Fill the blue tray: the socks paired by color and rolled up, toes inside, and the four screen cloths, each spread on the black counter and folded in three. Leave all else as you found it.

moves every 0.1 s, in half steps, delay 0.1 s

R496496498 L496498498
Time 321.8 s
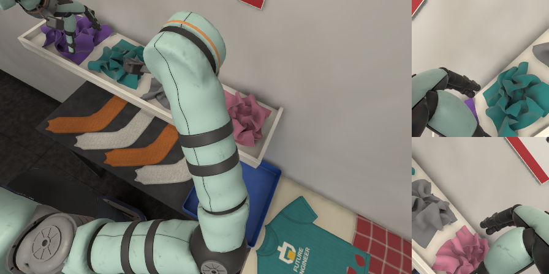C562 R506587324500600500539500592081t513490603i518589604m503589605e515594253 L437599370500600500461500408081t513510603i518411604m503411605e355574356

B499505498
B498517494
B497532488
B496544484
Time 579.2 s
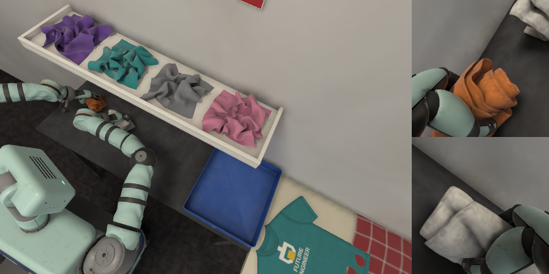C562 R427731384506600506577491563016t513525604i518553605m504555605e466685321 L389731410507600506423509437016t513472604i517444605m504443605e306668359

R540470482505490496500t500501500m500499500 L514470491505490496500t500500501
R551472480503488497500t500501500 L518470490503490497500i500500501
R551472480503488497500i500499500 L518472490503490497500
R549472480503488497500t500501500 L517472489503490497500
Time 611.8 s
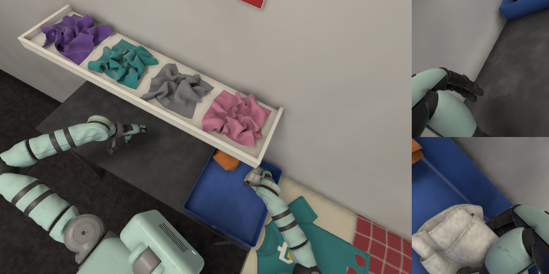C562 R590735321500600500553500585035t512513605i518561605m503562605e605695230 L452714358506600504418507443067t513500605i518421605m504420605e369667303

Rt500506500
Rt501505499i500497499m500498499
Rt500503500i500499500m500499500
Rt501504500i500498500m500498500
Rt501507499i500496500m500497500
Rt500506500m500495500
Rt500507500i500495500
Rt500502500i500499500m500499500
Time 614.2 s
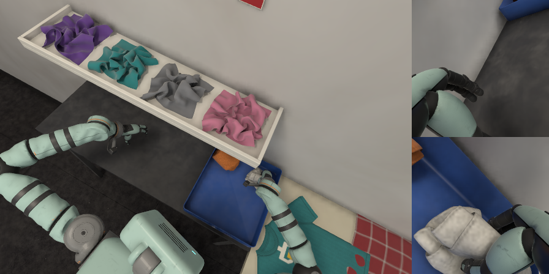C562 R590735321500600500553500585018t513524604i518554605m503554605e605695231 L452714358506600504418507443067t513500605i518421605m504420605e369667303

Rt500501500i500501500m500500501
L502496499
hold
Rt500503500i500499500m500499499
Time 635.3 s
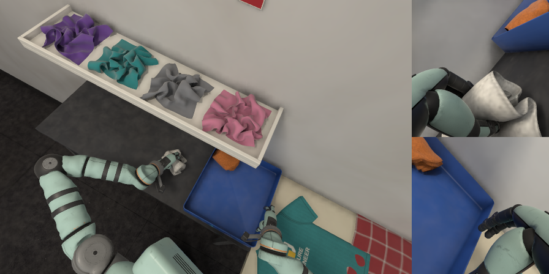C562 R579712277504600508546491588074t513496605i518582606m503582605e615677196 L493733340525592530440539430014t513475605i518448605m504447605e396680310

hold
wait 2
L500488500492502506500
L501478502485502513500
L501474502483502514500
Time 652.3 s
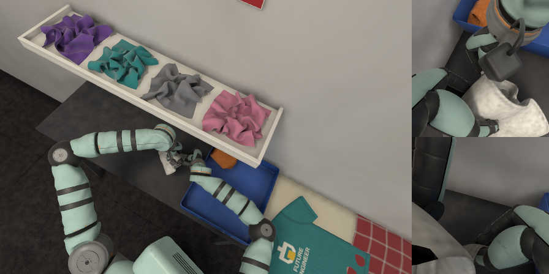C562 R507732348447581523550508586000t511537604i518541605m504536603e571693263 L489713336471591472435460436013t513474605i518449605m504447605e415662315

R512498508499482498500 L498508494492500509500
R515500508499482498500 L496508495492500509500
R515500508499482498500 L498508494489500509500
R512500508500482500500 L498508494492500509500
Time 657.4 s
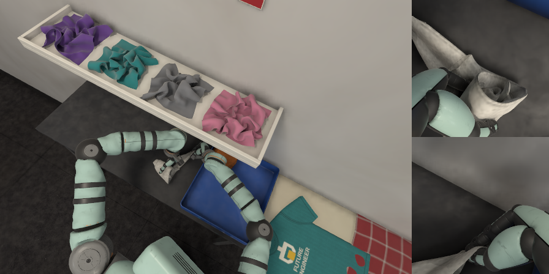C562 R515737355447584508529509595000t511537604i518541605m504536603e569695264 L481732328442558443459418460017t513474604i517445604m503445604e428668320

Lt500507500i501492500m500492500
L503494500t500508500i500492500m500493500
L508494506t500507501i500496501m500494501
L513494510t500505501i500496501m501494501
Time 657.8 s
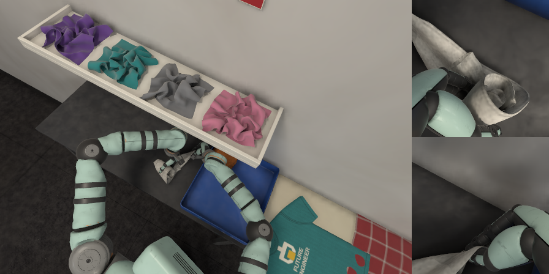C562 R515737355447584508529509595000t511537604i518541605m504536603e569695264 L481731329441558443459418460033t513482604i518436604m503437604e429668320

L515494511
L512488508505500496500t500503500i500496500m501493500
L506478500512500487500i500499500
L500470497520500480500t500505500i500497500m500496500
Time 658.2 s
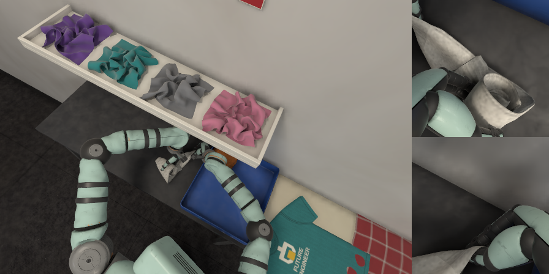C562 R515737355447584508529509595000t511537604i518541605m504536603e569695264 L484730331443560444457420458040t513486604i518434605m504432605e431668320

L499468496522500479500m499500500
L499470496520500478500t500505500i500496500m499499500
L499470496520500478500
L498474494522500479500t500504500i500496500m500498500
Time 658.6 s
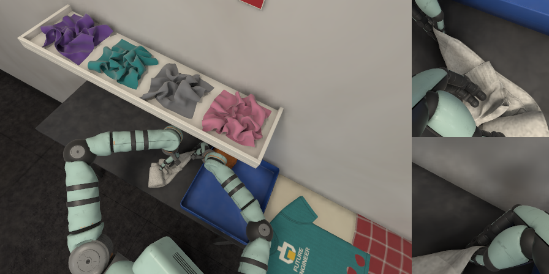C562 R515737355447584508528509595000t511537604i518541605m504536603e569695264 L484725331454577456445436446048t513490604i518431605m503430605e421665318

L494482492522502476500
L491488489523502475500t500504500i500497500m500497500
L490490488523502475500
L491490489521502475500t500504500i499497500m500496500
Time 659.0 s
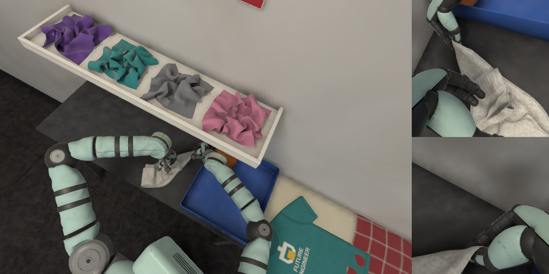C562 R515737355447584508528509595000t511537604i518541605m504536603e569695264 L483722331469591471435458437054t513494604i518427605m503427605e410665314

L493492488521504475500
L493492488523504475500t500504500i500496500m500497500
L490492488523502475500m500498500
L490490488522502476500t500504500i500496500m500497500
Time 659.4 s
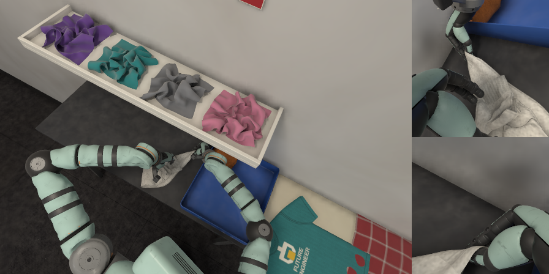C562 R515737355447584508528509595000t511537604i518541605m504536603e569695264 L481721329490599491427486433062t513498604i518423605m503423605e395667306

L490492488521504475500
L491492489522504474500t500503500i500497500m500496500
L490492488523502475500t500502500
L493494488517502480500
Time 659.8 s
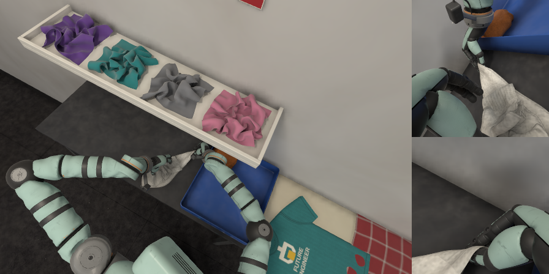C562 R515737355447584508528509595000t511537604i518541605m504536603e569695264 L479720328509599508425512435069t513502604i518420605m503420605e385668298

L498496491509502489500
hold
L502496499
hold
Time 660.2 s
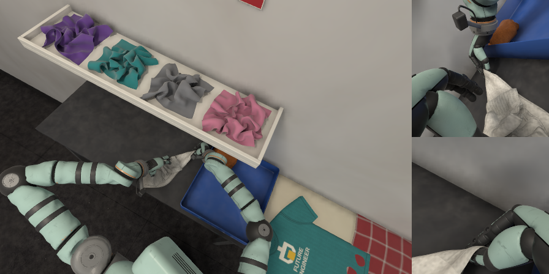C562 R515737355447584508529509595000t511537604i518541605m504536603e569695264 L479720327513598512425518436070t513502604i518419605m503419605e383668296

Rt505526486i497481490m500495498
Rt504513493i499494496m500504500
Rt502495500i499507500m499510502
Rt501487501i500513500m499517503
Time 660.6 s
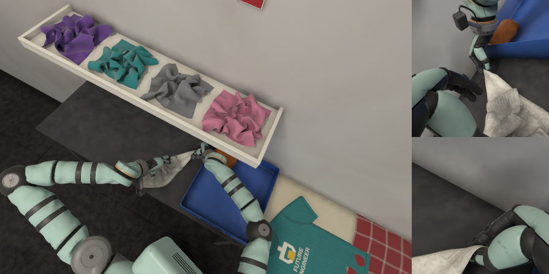C562 R515737355447584508528509595000t511537603i519542605m505538603e569695264 L479719327513598512425518436070t513502604i518419605m503419605e383668296

Rt501484502i499513500m500514503
Rt501486501i499510499m500511501
Rt500495500i499504500
hold
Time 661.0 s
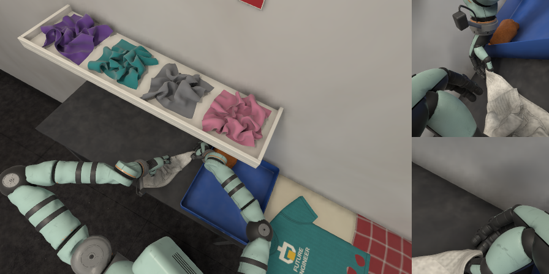C562 R515737355447584508528509595019t513523605i518556605m504553605e569695264 L479720327513598512425518436070t513502604i518419605m503419605e383668296

Rt500498500i500502501m500505501
Rt500492500i500508500m500509500
hold
Rt500494500m499508500
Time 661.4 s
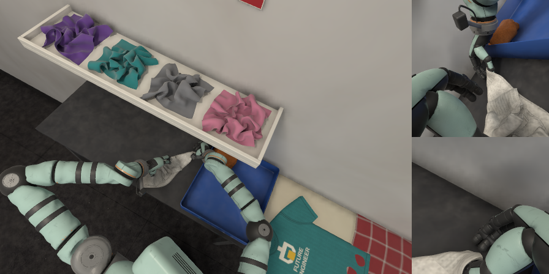C562 R515737355447584508528509595028t513519605i517560605m504559605e569695264 L479719327513598512425518436070t513502604i518419605m503419605e383668296

Rm499505500
Rm499504500
R508488494500500497500t500499500i500501500m500505500
R520466486499500493500t500499500m500504501
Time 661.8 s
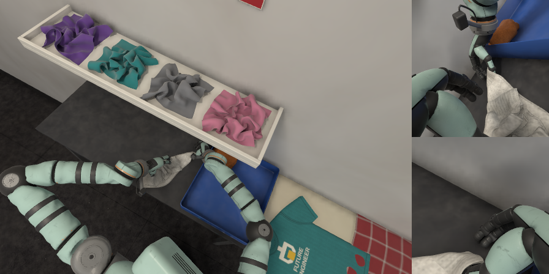C562 R515737355447585508529509595037t512515605i517564605m503565605e569695264 L479720327513598512425518436070t513502604i518419605m503419605e383668296

R526448478499502490500t500498500i500502500
R529444476499502490500m500499500
R530444477499500490500t500497500i500502500m500499500
R530444480498500488500
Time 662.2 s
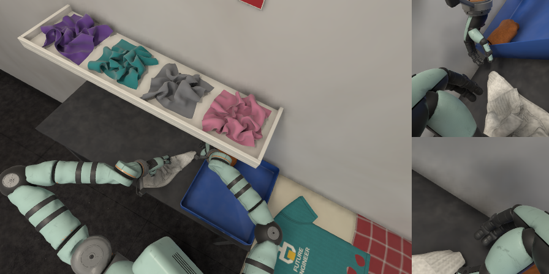C562 R522725350454589509530506595041t512513605i517566605m503567605e575687261 L479719327513598512425518436070t513502604i518419605m503419605e383668296

R534448472497502487500 L504496502498500501500t500498500i500502500m500501500
R540458454497504487500 L511496507497502503500t500493501i500504501m500502500
R546466443497504484500 L515496508498504504500t500495500i500505500m500505500
R548468439496504483500 L515496511498506504500t500497500i500502500m500502500
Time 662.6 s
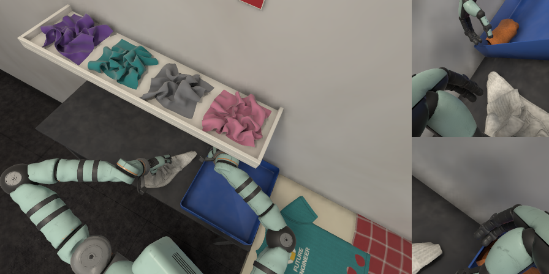C562 R531716342464593508533504594043t512511605i517567605m503567605e583679255 L481719329512599510424515437064t513498605i518423606m503421605e385668298

R548468439496504483500e536460465 L515496511498506504500t500501500m500501500
R548468439497504481500e533458462 L515496511498504504500t500500499m500501500
R547468437497504481500 L516496513497504503500t500496500i500503500m500502500
R548470439496506483500 L515498511497504503500t500499500i500502500
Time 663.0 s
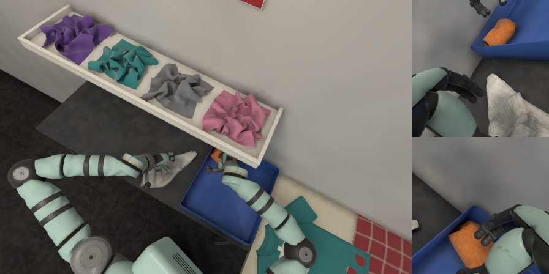C562 R540711330476597508536501593043t512511605i517567605m503567605e590672248 L484719331509599508421512439062t513498604i518423605m503423605e388668301

R546474443494506484500 L515500511498504504500t500495500i500505500m500505500
R542480447494504487500 L516502513t500496500i500505500m500505500
R540486451494504490500 L517506514500502503500i500505500m500505500
R538490452494506490500 L516508513498502504500t500499500i500501500m500501500e527498519
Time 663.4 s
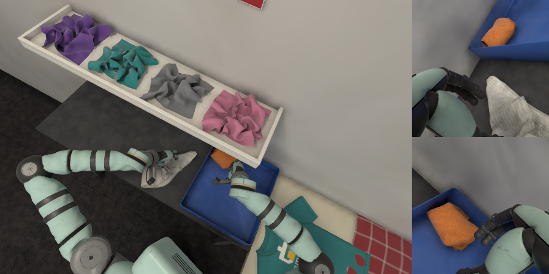C562 R550706319487599507540499592043t512511605i517567605m503567605e596665239 L487720335507600506420510441052t513493604i518429605m503427605e392669305

R538490452494506490500 L516508513498502504500t500495500i500503500m500502500
R537488451494506490500 L516506513498502504500t500499500i500502500
R538488452493506488500 L516508513497502503500t500499500i500501500m500501500
R538488452493506488500 L516508513497502503500t500495500i500504500m500503500
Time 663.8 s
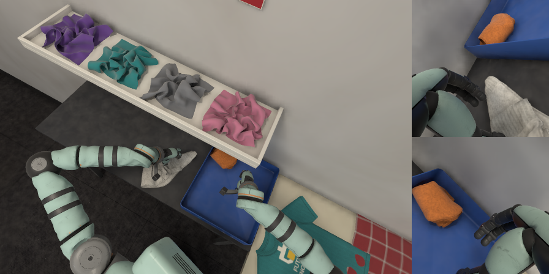C562 R559704308495600503544499590043t512511605i517567605m503567605e601661231 L491723338504600504418505443047t513490604i518431605m503429605e397669308

R530492461494504492500 L512506511500502503500t499500500i500501500m500501500
R515494480 L507500505t500496500i500503500m500502500
R504496492 L502498499t500501500i500499500m500502500
L499496498500500500500
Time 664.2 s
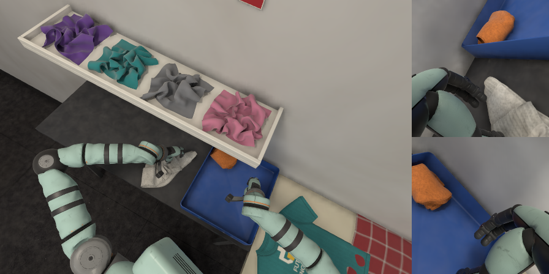C562 R564703302500600500546500589043t512511605i517567605m503567605e603659224 L493724340503600503418504443043t513488605i518434605m503431605e400670311

R499498498 Lt500501500i500499500
hold
L500498497
hold
L502510499
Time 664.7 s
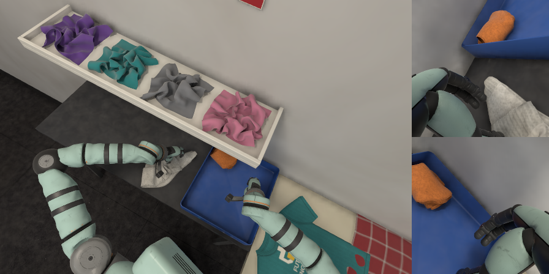C562 R564703302500600500546500589043t512511605i517567605m503567605e603659224 L493725340503600503418504443043t513489605i518433605m503433605e400670311

L503526497498500501500
L504534499498500504500
L503534500
L503534497498500501500
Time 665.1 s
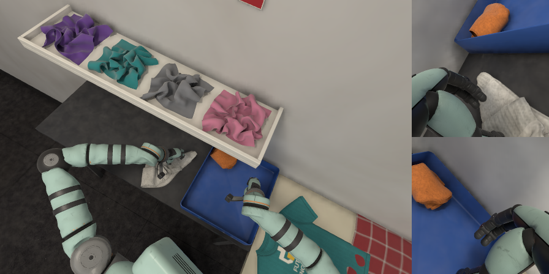C562 R564703302500600500546500589043t512511605i517567605m503567605e603659225 L493732340501600501418501443043t513489605i518433605m503433605e402672313

L503530497498500501500
L502518499
hold
L500498497
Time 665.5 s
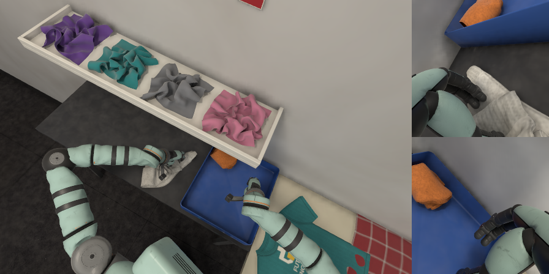C562 R564703302500600500546500589043t512511605i517567605m503567605e603659224 L494737340500600501417500444043t513489605i518433605m503433605e403674314

hold
Lt500498500i500502500m500502500
Lt500497500m500501500
Lt501489498i500507499m500504499
Lt500499500i500501500m500501500
Lt500492499i500506499m500504499
Lt499501501i500501501m500501501
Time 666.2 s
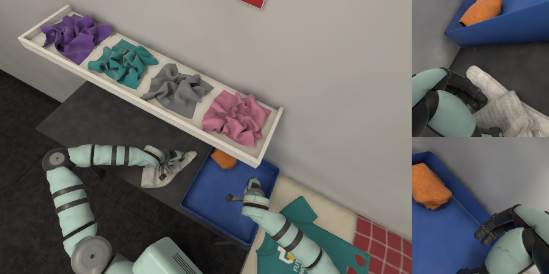C562 R564703302500600500546500589043t512511605i517567605m503567605e603659224 L494737340500600501417501444034t513483604i518437605m503435605e403674314

Lt500498500i500502500m500501500
Lt501490498i500507499m500504500
Lt500498500i500503500m500504500
Lt500499500i500502500m500505500
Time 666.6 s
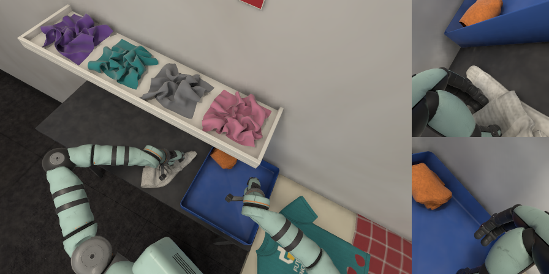C562 R564703302500600500546500589043t512511605i517567605m503567605e603659224 L494737340500600501418501443025t513478604i518442605m503438605e403674314

Lt500497500i500503500m500502500
Lt501486497i500509498m500504499
Lt502479493i499514496m500506498
Lt502477491i499515495m500508497
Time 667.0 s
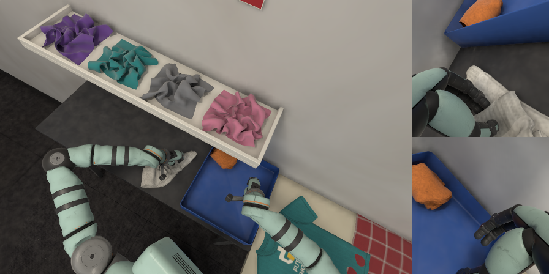C562 R564703302500600500546500589043t512511605i517567605m503567605e603659224 L494737340500600501418501443014t514471603i518447604m503443605e403674314

Lt502483492i499512495m500508497
Lt502485493i500512495m500506498
Lt502485493i500513495m500505499
Lt502484493i500514495
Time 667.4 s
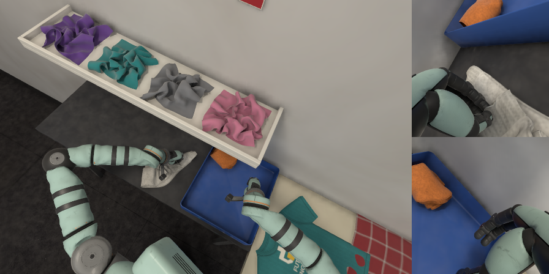C562 R564703302500600500546500589043t512511605i517567605m503567605e603659224 L494737340500600501418501443000t514462600i517451603m503451602e403674314

Lt502483492i499515494m500504500
Lt502482491i500516493m500505499
Li500517493
Lt503481490m501505498
Lm501505498
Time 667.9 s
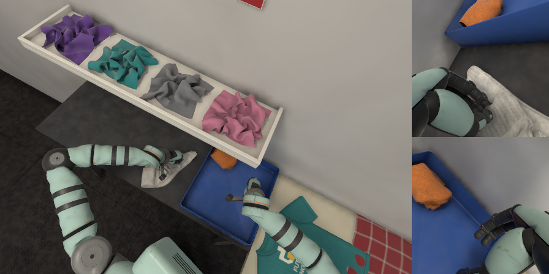C562 R564703302500600500546500589043t512511605i517567605m503567605e603659224 L494737340500600501418501443000t514461601i522454603m503453603e403674314

Li494510496m501505499
Lt503484492
Lt503484491m500506498
Lt503483491i494512495
Lt503482490i494513494m500507498
